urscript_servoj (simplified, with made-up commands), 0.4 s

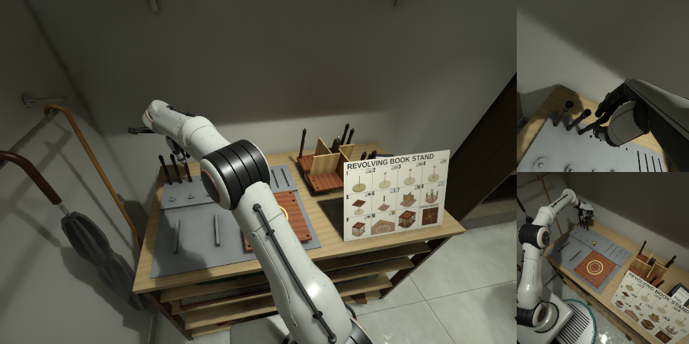R joints -27 44 60 -44 57 36, 803 311 986, 0 0 -100, 99 -17 0, 19, tips 21 47 177, 34 87 179, 9 87 178, -14 57 94, -30 55 85. Torso joints 495. Base. Camera 24 142 1567, 72 -14 -67, -19 -98 0
servoj([-0.4749, 0.7697, 1.0511, -0.7707, 0.9869, 0.6329])
rq_move(220)
set_thumb([0.021, 0.047, 0.177])
set_index([0.034, 0.087, 0.179])
set_middle([0.009, 0.087, 0.178])
set_ring([-0.014, 0.057, 0.094])
set_little([-0.030, 0.055, 0.085])
set_torso([0.495])
set_base([0.000, 0.000, 0.0000])

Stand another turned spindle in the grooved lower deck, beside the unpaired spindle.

servoj([-0.4754, 0.7735, 1.0660, -0.7742, 0.9660, 0.6536])
rq_move(255)
set_thumb([0.021, 0.056, 0.177])
set_index([0.034, 0.075, 0.178])
set_middle([0.009, 0.077, 0.178])
set_little([-0.030, 0.055, 0.084])
set_base([0.000, 0.000, 0.0001])
